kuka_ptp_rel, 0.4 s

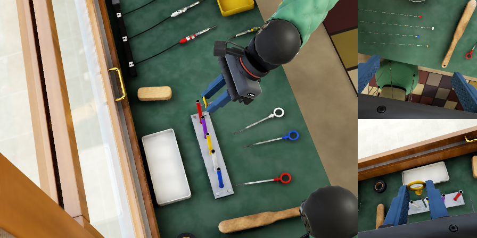R joints -31 107 44 117 77 -56 -131, 784 -467 289, 72 3 -69, 0 -100 -5, 27. L joints 93 15 -64 102 97 -116 89, 677 -102 304, 0 0 -100, 0 -100 0, 110. Torso joints 490. Camera 856 85 1311, 0 -46 -89, -96 24 -13

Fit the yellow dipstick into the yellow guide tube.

R: PTP_REL {A1 -1.45, A2 -0.36, A3 0.31, A4 0.97, A5 -6.70, A6 1.90, A7 2.61}
R: GRIP(0.6)
L: PTP_REL {A1 0.00, A2 0.01, A3 0.00, A4 0.06, A5 0.00, A6 0.00, A7 0.05}
